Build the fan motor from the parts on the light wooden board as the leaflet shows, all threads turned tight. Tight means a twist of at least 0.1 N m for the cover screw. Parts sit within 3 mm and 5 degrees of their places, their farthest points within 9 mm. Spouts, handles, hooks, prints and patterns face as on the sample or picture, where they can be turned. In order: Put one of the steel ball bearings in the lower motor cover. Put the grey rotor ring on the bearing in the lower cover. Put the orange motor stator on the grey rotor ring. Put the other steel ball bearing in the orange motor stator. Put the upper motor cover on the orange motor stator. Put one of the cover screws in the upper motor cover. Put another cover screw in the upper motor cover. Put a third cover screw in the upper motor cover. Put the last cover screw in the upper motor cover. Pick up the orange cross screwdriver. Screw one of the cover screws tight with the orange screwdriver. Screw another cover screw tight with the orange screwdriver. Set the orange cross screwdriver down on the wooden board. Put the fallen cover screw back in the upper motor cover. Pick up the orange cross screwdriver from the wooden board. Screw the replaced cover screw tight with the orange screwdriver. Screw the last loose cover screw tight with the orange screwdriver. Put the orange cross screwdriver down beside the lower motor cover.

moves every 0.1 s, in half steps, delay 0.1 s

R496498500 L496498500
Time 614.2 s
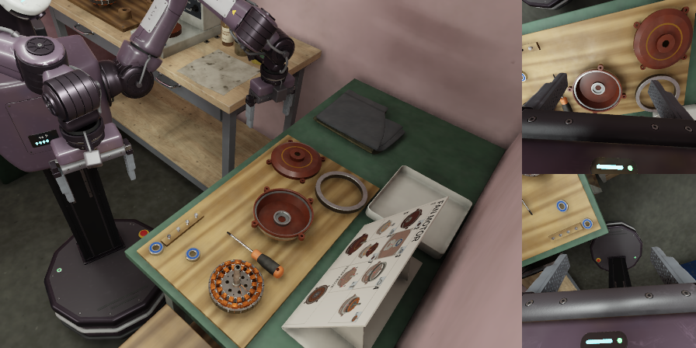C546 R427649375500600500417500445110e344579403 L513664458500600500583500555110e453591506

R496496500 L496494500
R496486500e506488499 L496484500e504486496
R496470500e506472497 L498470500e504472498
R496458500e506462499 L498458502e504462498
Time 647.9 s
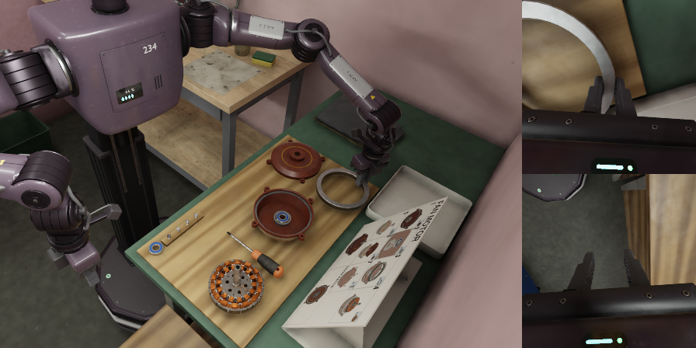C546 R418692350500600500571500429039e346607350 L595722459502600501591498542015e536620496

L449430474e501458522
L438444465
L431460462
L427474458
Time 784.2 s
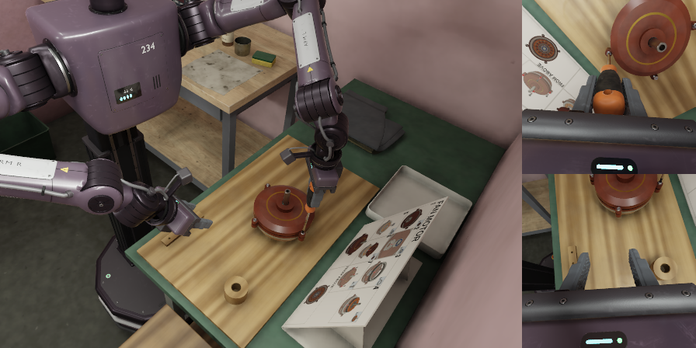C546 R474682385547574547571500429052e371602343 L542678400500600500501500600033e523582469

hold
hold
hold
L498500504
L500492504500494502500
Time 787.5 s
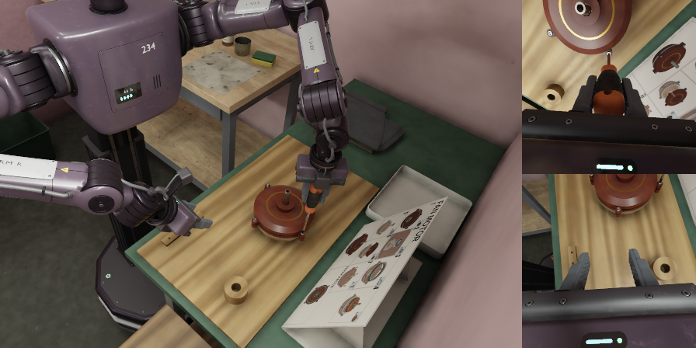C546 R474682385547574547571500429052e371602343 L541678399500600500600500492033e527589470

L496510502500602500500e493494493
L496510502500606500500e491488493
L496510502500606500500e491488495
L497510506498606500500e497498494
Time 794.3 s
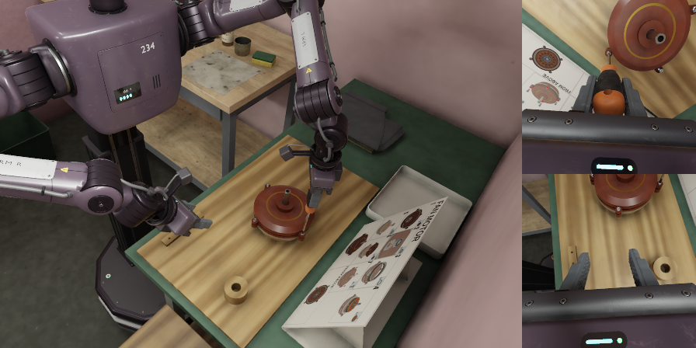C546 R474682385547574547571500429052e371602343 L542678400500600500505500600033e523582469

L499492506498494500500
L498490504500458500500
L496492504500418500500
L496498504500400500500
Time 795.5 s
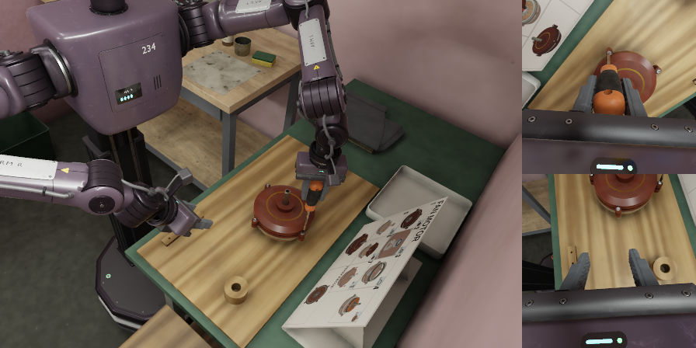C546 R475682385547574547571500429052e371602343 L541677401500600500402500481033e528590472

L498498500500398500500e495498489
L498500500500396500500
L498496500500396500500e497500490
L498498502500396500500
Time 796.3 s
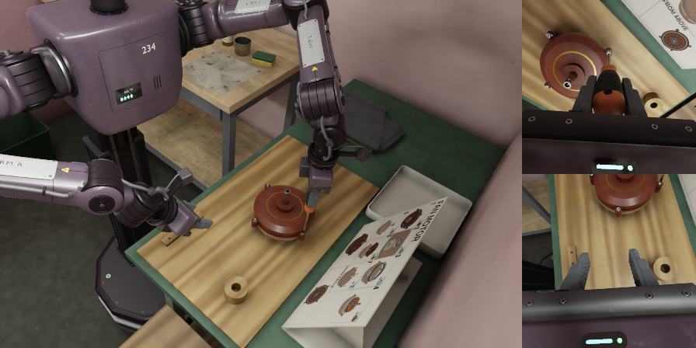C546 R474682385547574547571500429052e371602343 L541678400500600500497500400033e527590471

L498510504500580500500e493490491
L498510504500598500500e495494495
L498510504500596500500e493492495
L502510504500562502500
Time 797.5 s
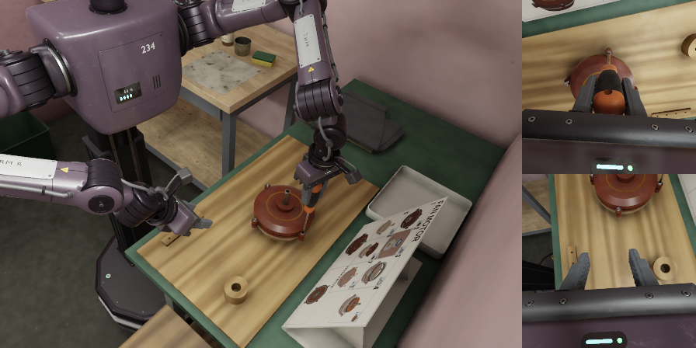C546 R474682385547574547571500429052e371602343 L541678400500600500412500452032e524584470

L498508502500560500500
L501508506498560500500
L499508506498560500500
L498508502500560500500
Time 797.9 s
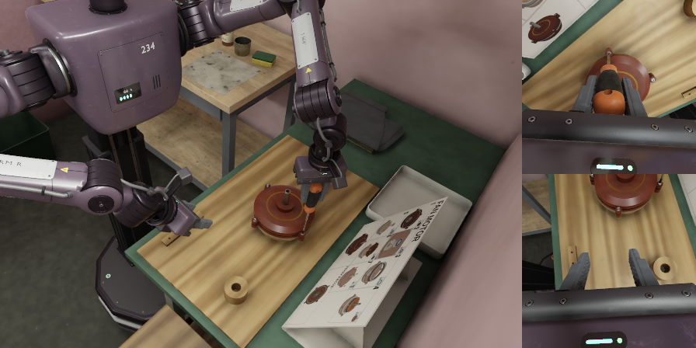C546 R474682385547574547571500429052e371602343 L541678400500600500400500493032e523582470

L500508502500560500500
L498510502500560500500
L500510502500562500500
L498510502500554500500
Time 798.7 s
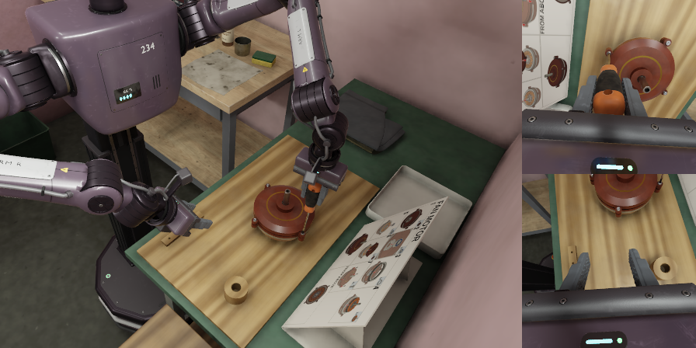C546 R475682385547574547571500429052e371602343 L541678400500600501412500547032e520579468

hold
hold
L498498502
L500492502
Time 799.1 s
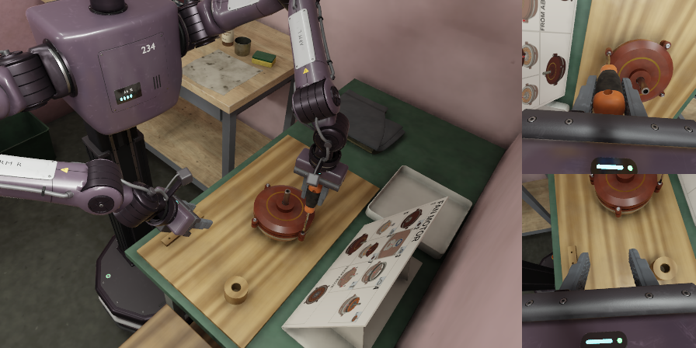C546 R474682385547574547571500429052e371602343 L541678400500600501412500547032e520579468

L500486504498500500500
Le505504505
hold
hold
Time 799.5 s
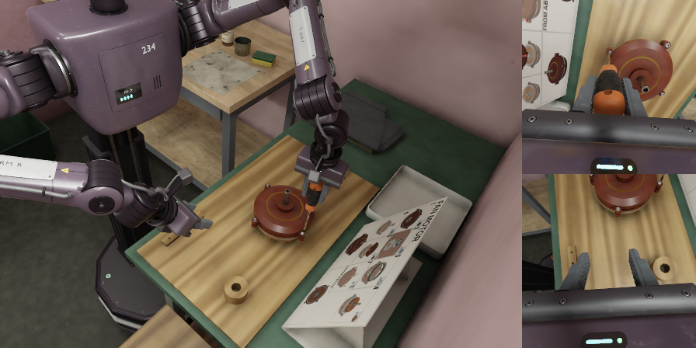C546 R475682385547574547571500429052e371602343 L541677400500600500412500547032e521579470

hold
L498490502
L498482502500494500500e506508501
L500482502500456500500e523534507
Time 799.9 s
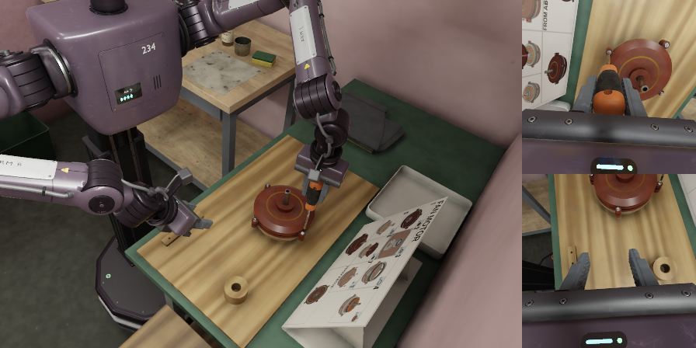C546 R475682385547574547571500429052e371602343 L541675400500600500411500546032e521579470

L505490507500416500500e527542507
L509496511500400500500e517528504
L511496511500396500500e508516503
L514496515500396500500e509516505
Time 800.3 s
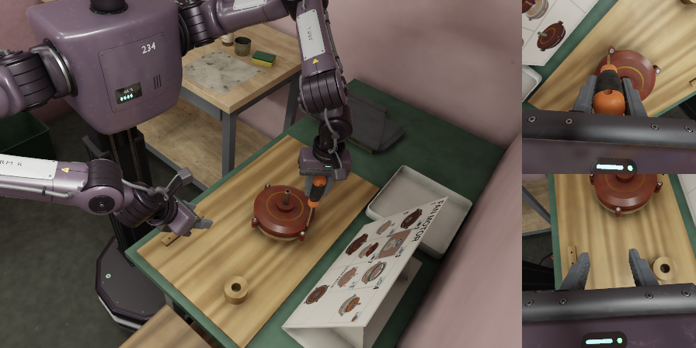C546 R475682385547574547571500429052e371602343 L543674402500600500403500476032e526585473

L516496516500398500500e511520509
L519498522500398500500e511518511
L521496528500396500500e506504513
L522496530500396500500e506504517
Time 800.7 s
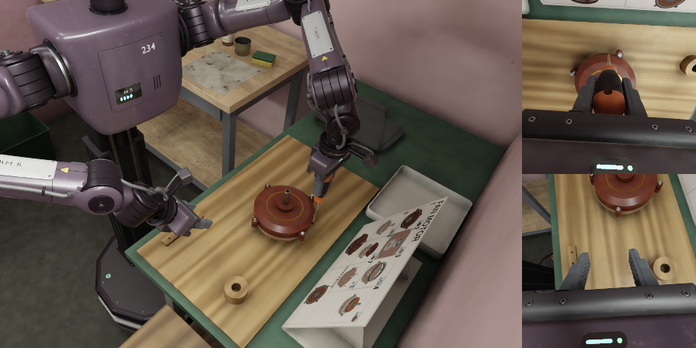C546 R475682385547574547571500429052e371602343 L548673406500600500449500414032e528587477

L520496532500396500500e506504519
L516498536500396500500e505498522
L515498539500396500500e505500526
L511500541500396500500e507506527
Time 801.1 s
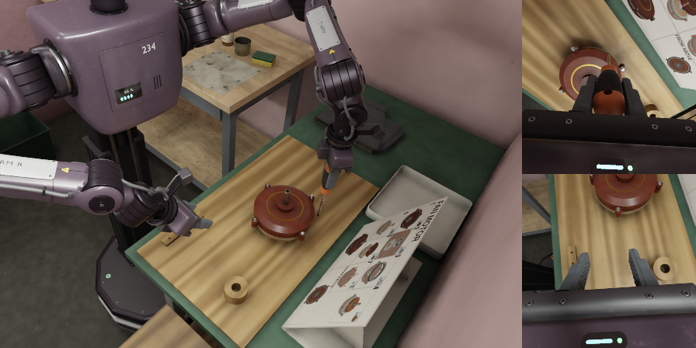C546 R475682385547574547571500429052e371602343 L552673413500600500527499404032e530588484

L507498541500396500500e505502530
L505498542500396500500e505506530
L501500540500396500500e503504530
L496500539500396502500e503502528
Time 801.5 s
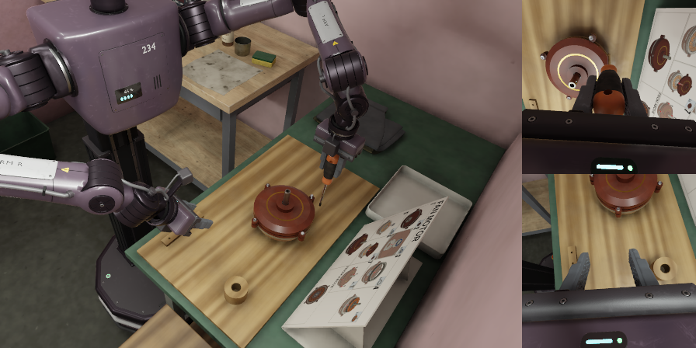C546 R475682385547574547571500429052e371602343 L554673422501600500588499452032e531588492

L496498537500396502500e505510528
L492500533500396500500e501502524
L489502529500396500500e499500522
L489500523500396500500e502508518
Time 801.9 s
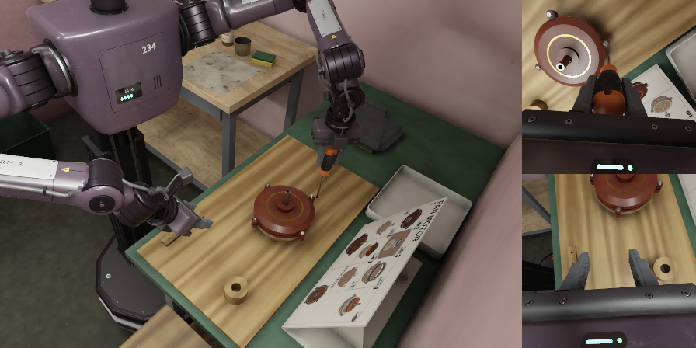C546 R475682385547574547571500429052e371602343 L552674429501600500595500530032e531589500

L492502521500396502500e501504512
L496502517500396502500e499498506
L495500509500404500500e500504504
L496500504500442500500e502506500
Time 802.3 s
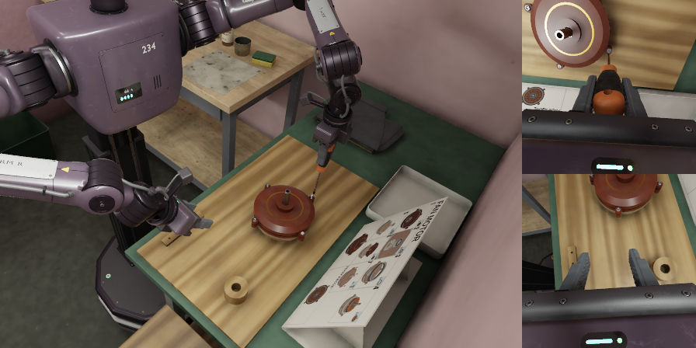C546 R475682385547574547571500429052e371602343 L551674433500600500547500588032e531590503

L496498502500480500500
hold
hold
hold
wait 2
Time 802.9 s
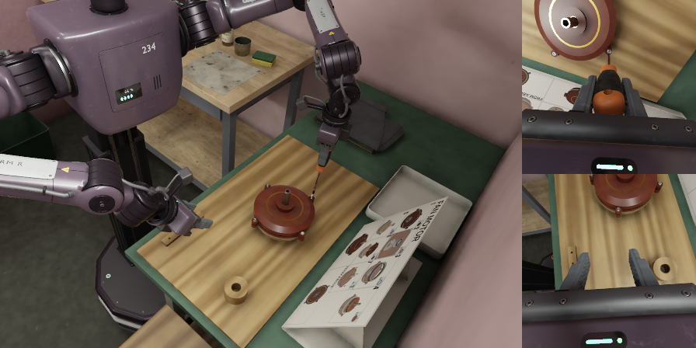C546 R475682385547574547571500429052e371602343 L551674433500600500540500592032e531590503

L498498500
hold
L496498500
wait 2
L498504502
L496516500500498500500
L496522500
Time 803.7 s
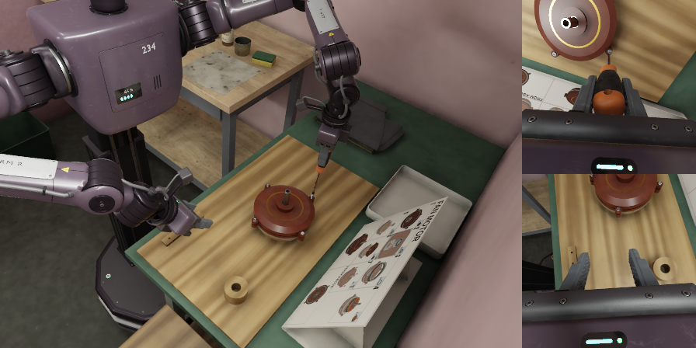C546 R475682385547574547571500429052e371602343 L551676433500600500539500592033e531591503

L496516500
L498510504500522500500
L496506504500558498500
L496506500502582498500
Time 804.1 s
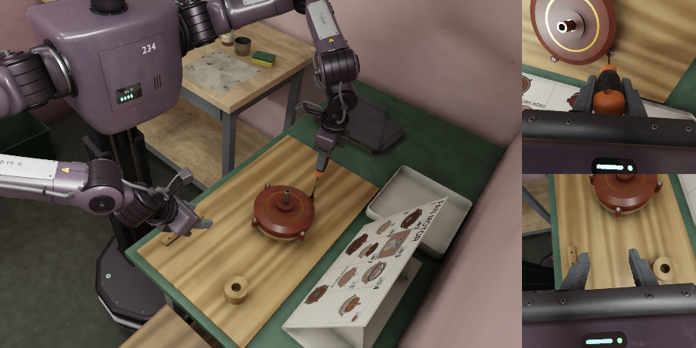C546 R475682385547574547571500429052e371602343 L551679432500600499551501586032e532592503

L496508500502590498500
L498508500502592500500
L496508500502592500500
L498508504500592500500
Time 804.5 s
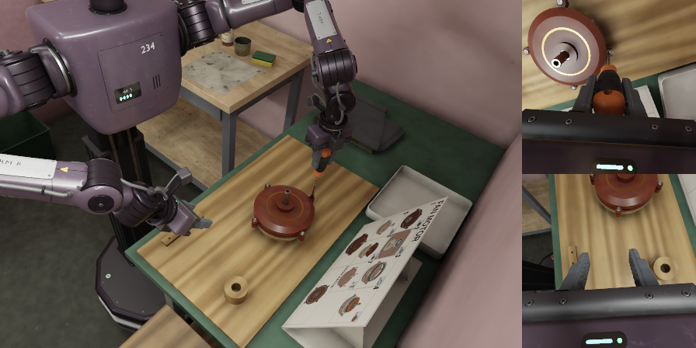C546 R474682385547574547571500429052e371602343 L550679432501600500596499527032e531591501

L496506504500592500500
L498506504500592500500
L498506500502592500500
L496506500502592500500
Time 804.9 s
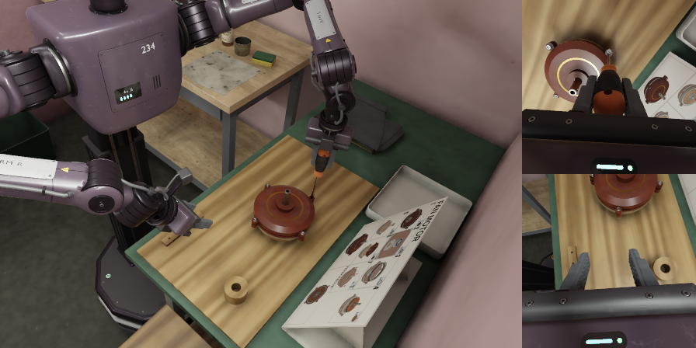C546 R474682385547574547571500429052e371602343 L550679432500600499594500466032e531590502

L496506504500592500500
L496506504500592500500
L496506504500592500500
L496506504500592500500
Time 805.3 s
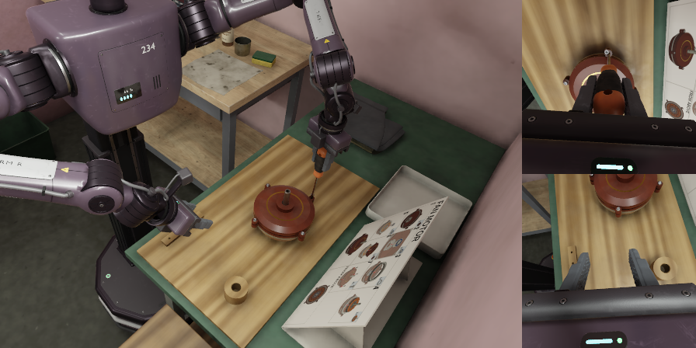C546 R475682385547574547571500429052e371602343 L550680432500600500542500409032e530587501

L497504506498590500500
L498502502500592500500
L498502502500592500500
L498502502500590500500
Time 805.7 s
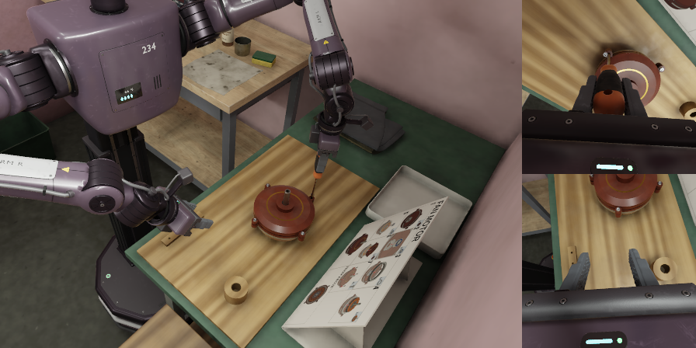C546 R475682385547574547571500429052e371602343 L550681433500600500473500404032e529586500

L496502502500590498500
L496504502500592498500
L498506504498592500500
L498504502500590500500
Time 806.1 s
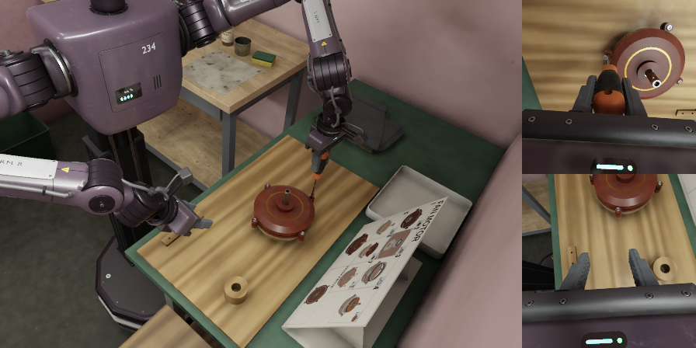C546 R475682385547574547571500429052e371602343 L550682433501600500423501436032e529584500

L498504500500590500500
L498508500500592500500
L498508502498592500500
L502508502498590502500
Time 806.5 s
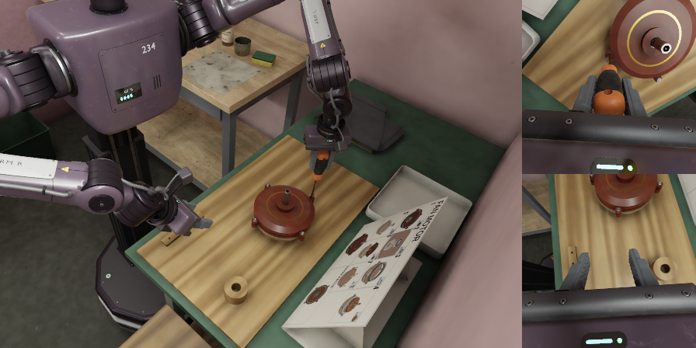C546 R474682385547574547571500429052e371602343 L550683433501600500400501510032e527581498

L500508502500590502500
L500508504498592500500
L500506504498592500500
L500508500500590500500
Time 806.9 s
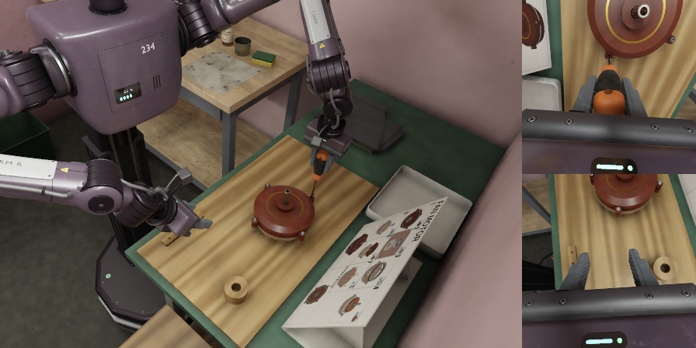C546 R474682385547574547571500429052e371602343 L550683433500600500430500572032e527580497

L500506500500590500500
L500504502498576500500
L500502502498540500500
hold
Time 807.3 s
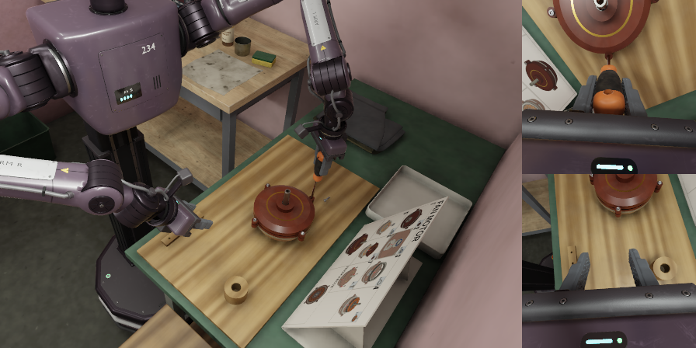C546 R474682385547574547571500429052e371602343 L551684432500600501475499597032e527580496

L500502504496502500500
hold
hold
hold
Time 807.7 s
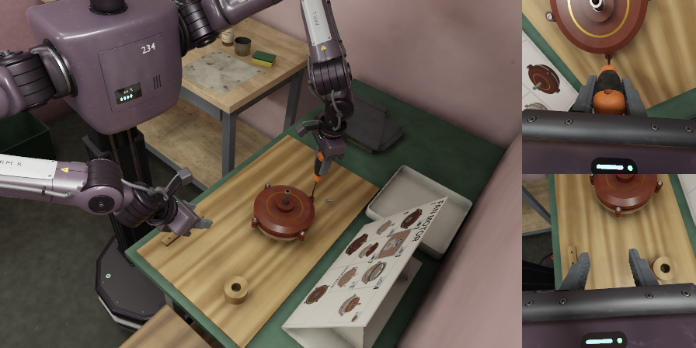C546 R475682385547574547571500429052e371602343 L551684433500600501476499597032e527580496

L498492504e505510507
L498482504e505510511
L498480504e503504506
hold
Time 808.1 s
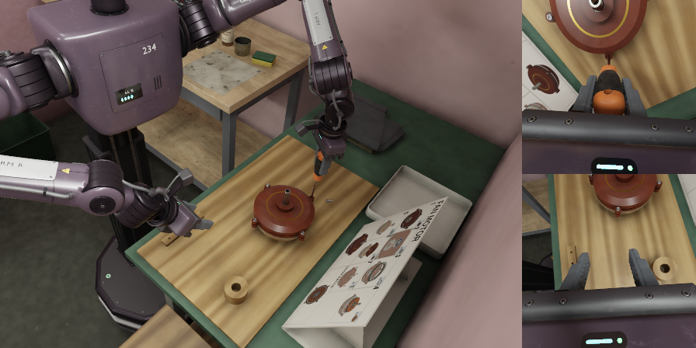C546 R475682385547574547571501429052e371602343 L551683433499600501476499597032e528582498

L498482500
hold
hold
L498486498498500496500
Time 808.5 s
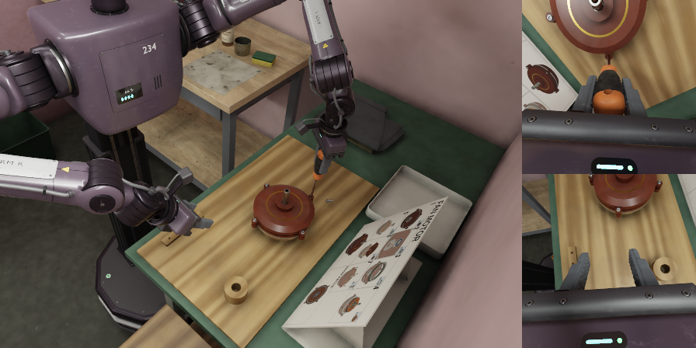C546 R475682385547574547571500429052e370602343 L551683433499600501476499597032e528582499

hold
L498486498498496496500
L498486498498492496500e504508500
L498488500498494496500
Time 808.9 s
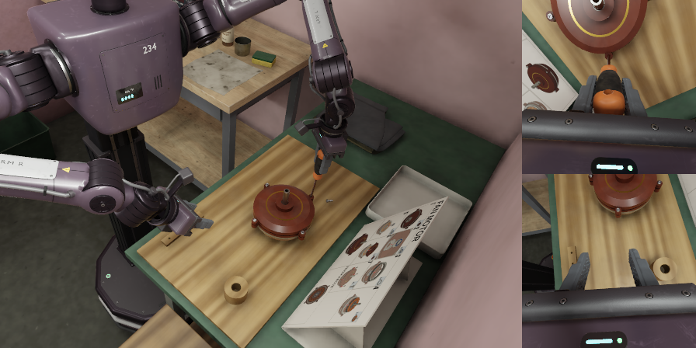C546 R475682385547575547571500429052e370602343 L550682433499600501473499596032e528582499

hold
hold
hold
L498502500
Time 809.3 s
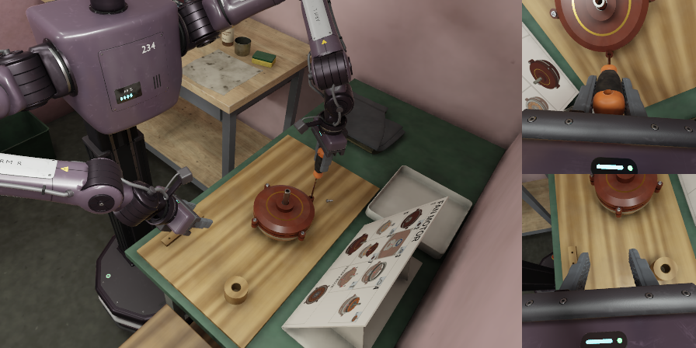C546 R474682385547574547571500429052e371602343 L551681433501600500472501596032e528582500

hold
L498500500
L498502500
hold
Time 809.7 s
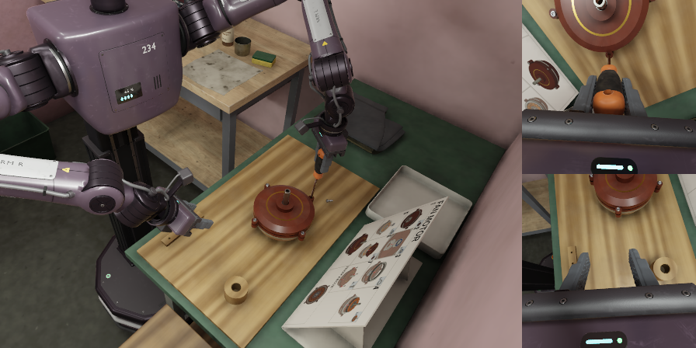C546 R475682385547574547571500429052e371602343 L551681433500600500472500596032e528582499

hold
hold
L498476500e502504502
L500456500498492500500e503506508
L498460500498456500500
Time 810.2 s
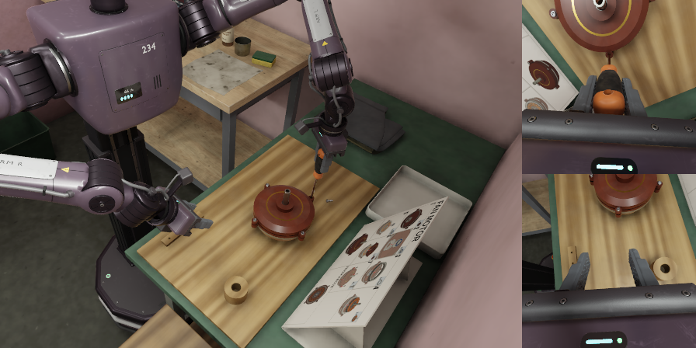C546 R475682385547574547571500429052e371602343 L551679433500600500472500596032e528583501

L495474507498416500500
L496486504500398500500
L498494502500396502500
L496496498500398500500e503506492
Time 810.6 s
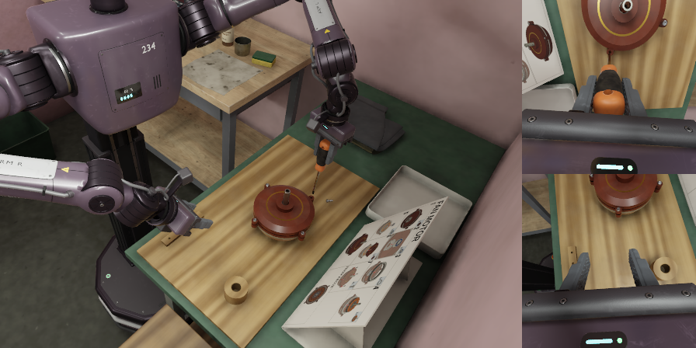C546 R475682385547574547571500429052e371602343 L551674433500600499427501568032e529585503

L496496500500396500500
L496494500500396500500e503504494
L496496500500396500500
L496496500500396500500
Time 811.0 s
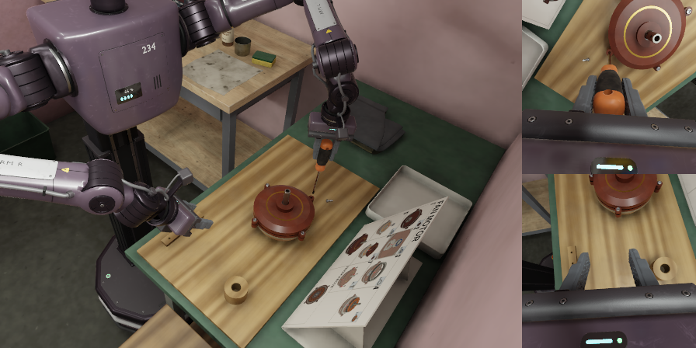C546 R475682385547574547571500429052e371602343 L550673433500600500401500485032e530587503

L496498500500396500500
L498498500500396500500e503508494
L498498500500396500500e499500494
L498496498500396500500
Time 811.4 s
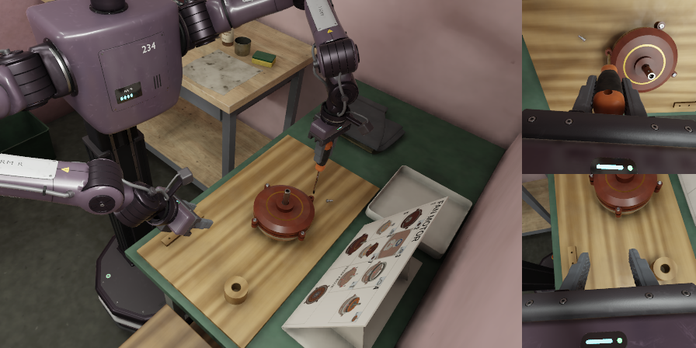C546 R475682385547574547571500429052e371602343 L550673433500600500442500419032e531589503

L498496500500398500500e499494490
L498498500500396500500e497490492
L498498500500396500500
L498498500500396500500e501500494
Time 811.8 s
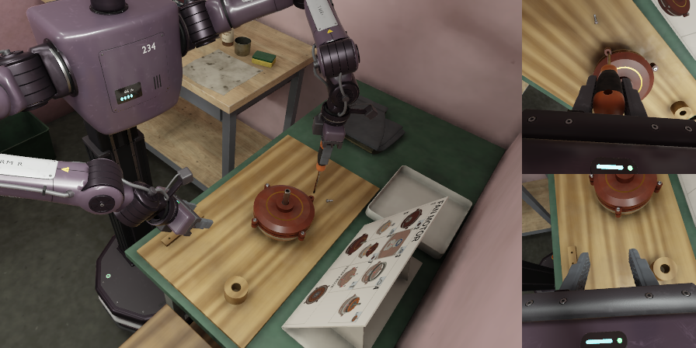C546 R475682385547574547571500429052e371602343 L550673432500600500517500401032e531589502

L500500502500396500500e499494494
L500500502500396500500
L498498500500396500500e502504496
L498498500500396500500e497494494
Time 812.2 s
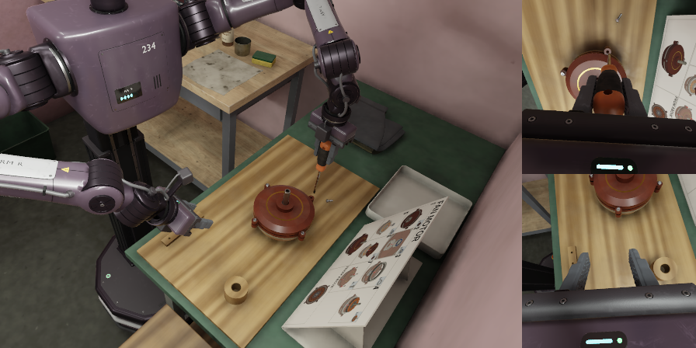C546 R475682385547574547571500429052e371602343 L551673432500600500583500444032e531589502

L498500502500396500500
L498500502500396500500e504506496
L498500502500394500500e499496494
L498500502500396500500e497492494
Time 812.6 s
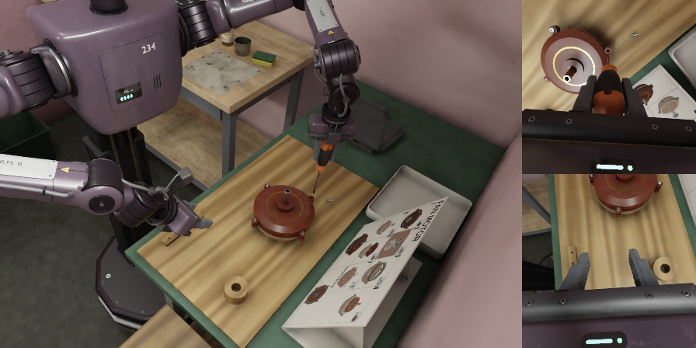C546 R475682385547574547571500429052e371602343 L551674432500600500599500510032e531590502

L498500502500396500500
L498500502500396500500
L497502506498404500500e504510498
L496500504498440500500
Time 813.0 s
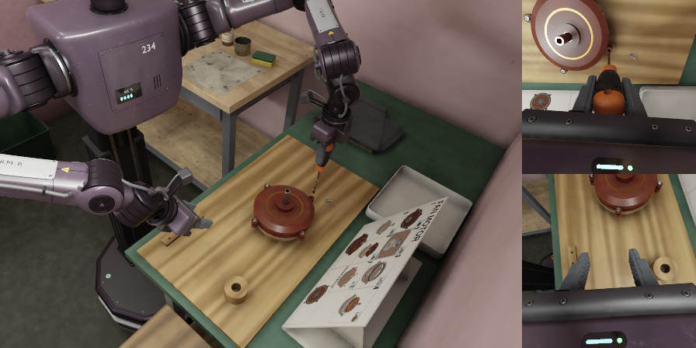C546 R475682385547574547571500429052e371602343 L551674432500600500554500584032e531591503

L498496500500480500500
hold
L498498500500500500500
L498502502
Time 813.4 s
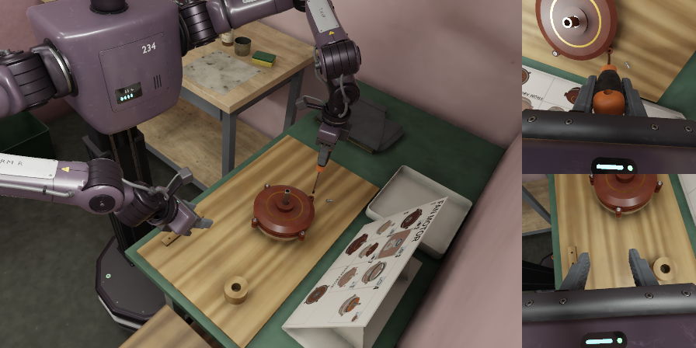C546 R475682385547574547571500429052e371602343 L551674432500600500539500592032e531591503

L496512504
L495520505
L496518504
L498512502500506500500
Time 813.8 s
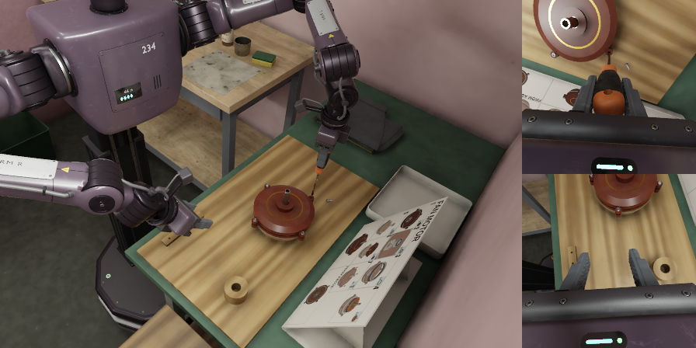C546 R475682385547574547571500429052e371602343 L551677433500600500539500592032e532592503

L498508500500538500500
L498508498500574500500
L496506498500588500500
L494504501500590498500
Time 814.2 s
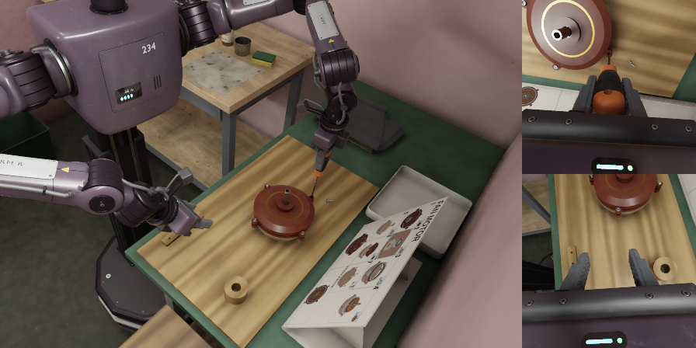C546 R475682385547574547571500429052e371602343 L551680433500600500564501577032e532593503

L494502501500592498500
L498502500500592500500
L498506500500590500500
L494508503500590498500
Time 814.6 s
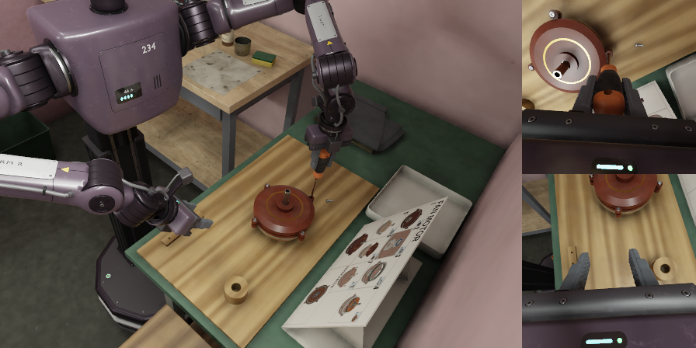C546 R475682385547574547571500429052e371602343 L550681433500600500598500518032e532592502

L494508501500592498500
L498506500500590500500
L498506500500590500500
L496506500500592498500
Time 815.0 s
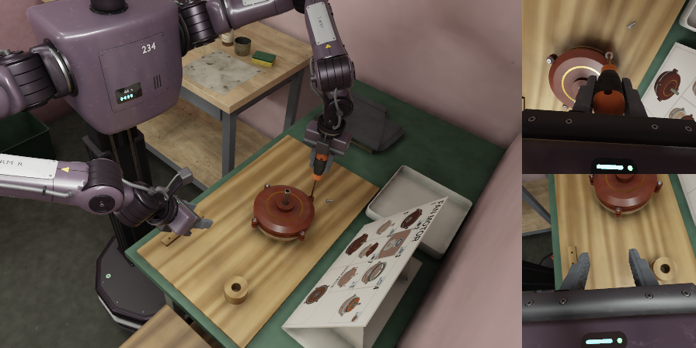C546 R475682385547574547571500429052e371602343 L550683433500600500582500443032e532591501

L496506500500592498500
L498504502498590500500
L498502502498590500500
L498504502498590500500
